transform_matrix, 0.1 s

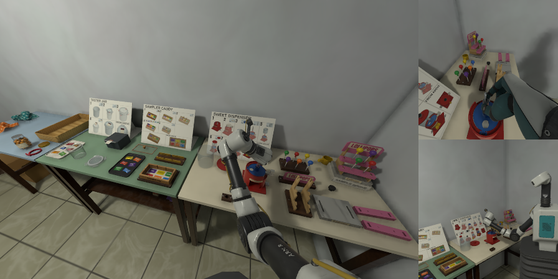R 515 -420 203, 44 -36 -82, -63 -77 -1, 4, tips 15 33 124, 16 59 126, 7 45 63, -10 43 56, -22 41 51. Base. Camera 91 -28 681, 78 -22 -59, -27 -96 1
matrix: 0.633 -0.633 0.445 0.515 -0.522 -0.774 -0.358 -0.420 0.571 -0.005 -0.821 0.203; gripper: 0.004; thumb: 0.015 0.033 0.124; index: 0.016 0.059 0.126; middle: 0.007 0.045 0.063; ring: -0.010 0.043 0.056; little: -0.022 0.041 0.051
base: 0.000 0.000 0.000

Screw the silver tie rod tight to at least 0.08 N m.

matrix: 0.758 -0.396 0.518 0.515 -0.329 -0.918 -0.220 -0.422 0.563 -0.004 -0.826 0.204; gripper: 0.005; thumb: 0.015 0.031 0.124; index: 0.016 0.061 0.126; little: -0.021 0.041 0.051
